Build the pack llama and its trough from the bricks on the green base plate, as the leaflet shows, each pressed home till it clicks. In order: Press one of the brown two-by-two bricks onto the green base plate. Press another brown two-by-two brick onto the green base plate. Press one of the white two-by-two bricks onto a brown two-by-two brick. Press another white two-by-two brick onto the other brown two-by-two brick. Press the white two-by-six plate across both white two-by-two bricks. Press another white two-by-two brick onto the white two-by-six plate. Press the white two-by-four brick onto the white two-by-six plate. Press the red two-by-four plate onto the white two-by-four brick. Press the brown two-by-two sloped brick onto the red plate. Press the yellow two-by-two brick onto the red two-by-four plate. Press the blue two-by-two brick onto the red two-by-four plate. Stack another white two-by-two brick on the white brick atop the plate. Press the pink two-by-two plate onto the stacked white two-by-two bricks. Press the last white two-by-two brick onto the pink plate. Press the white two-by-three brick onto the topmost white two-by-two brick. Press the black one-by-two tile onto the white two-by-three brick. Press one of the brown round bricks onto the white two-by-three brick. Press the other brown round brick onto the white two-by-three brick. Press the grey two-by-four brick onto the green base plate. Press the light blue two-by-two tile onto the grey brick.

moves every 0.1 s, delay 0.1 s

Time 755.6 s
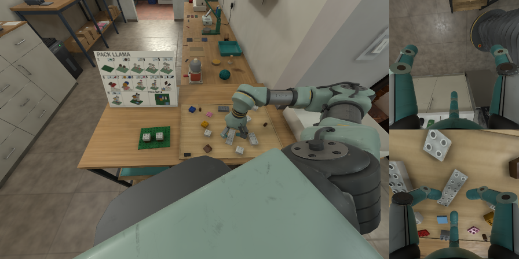C556 R545639337500600500408500538052t500466635i529517635m471517635e612568319 L369568241500600500589500545142t500582647i571459647m429459647e372517171 E473556

hold
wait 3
R500499498
R499499498
hold
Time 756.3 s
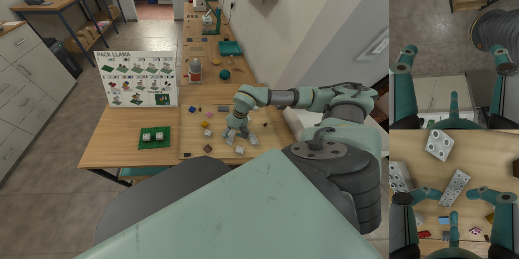C556 R545639337500600500408500538052t500466635i529517635m471517635e612568319 L369568241500600500589500545142t500582647i571459647m429459647e372517171 E473556

hold
hold
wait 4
R500506499
R499512499500499500500
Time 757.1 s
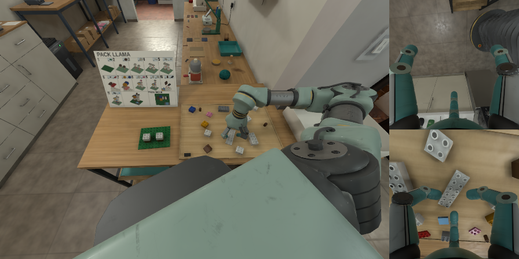C556 R545639337500600500408500538052t500466635i529517635m471517635e612569319 L369568241500600500589500545142t500582647i571459647m429459647e372517171 E473556

R499519498e495507503
R499521499
R500518499
R500513499
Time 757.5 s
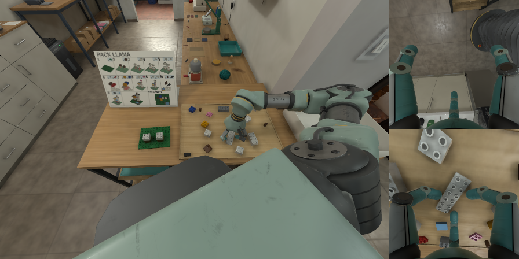C556 R545644337500600500407500538052t500466635i529517635m471517635e611570320 L369568241500600500589500545142t500582647i571459647m429459647e372517171 E473556

R501508499
hold
hold
Rt500500499
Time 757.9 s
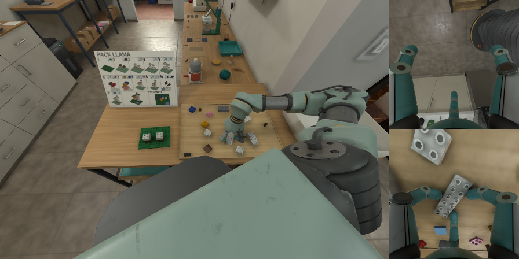C556 R545647337500600500407500538051t500466635i529516634m471517634e611571320 L369568241500600500589500545142t500582647i571459647m429459647e373517171 E473556

Ri500501501
Rt500500501
R501501499t500505499i496499499m504498499
Ri496498498m504498498
Ri496498498
Rt500499500i497498499m503498499
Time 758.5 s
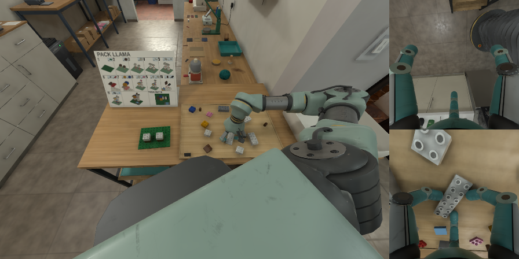C556 R545647337500600500407500538045t500470633i527515633m474515633e611572320 L369568241500600500589500545142t500582647i571459647m429459647e372517171 E473556

Rt500499500i496497498m504497498
Rt500506498i488493494m512493494
Rt500513494i482489488m518489488
Rt500515493i483490488m517489488
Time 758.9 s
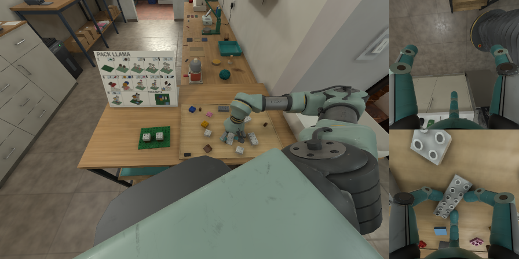C556 R545647337500600500407500538036t500470633i520513631m480513630e611572320 L369568241500600500589500545142t500582647i571459647m429459647e373517171 E473556

R501498499t500515493i487489492m513489492
R501494499t500514493i494491497m506491497
R500488499t500511495i500494501m500494501
R495475499
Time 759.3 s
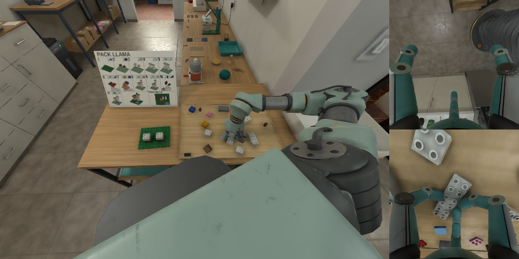C556 R545646337500600500407500538024t500470634i509511626m491511626e611571320 L369568241500600500589500545142t500582647i571459647m429459647e373517171 E473556

R487464499500498500500t500510494i503496501m497496501
R472463498500488499500i504496502m496496502
R457469496500477498500t500508495i504497502
R446479496500467498500m496496502
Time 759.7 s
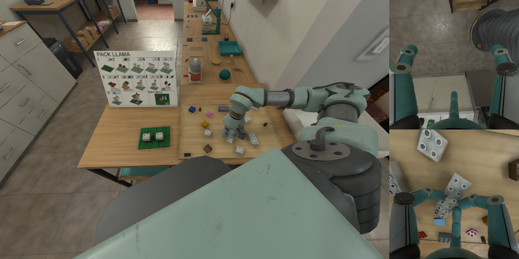C556 R540637337501600500406501533025t500470634i511512628m490512628e606571324 L369567241500600500589500545142t500582647i571459647m429459647e372517171 E473556

R440485496500462497500i503496501
R437489496500459497500m498496500
R437490495500459497500
R437491495501458497500
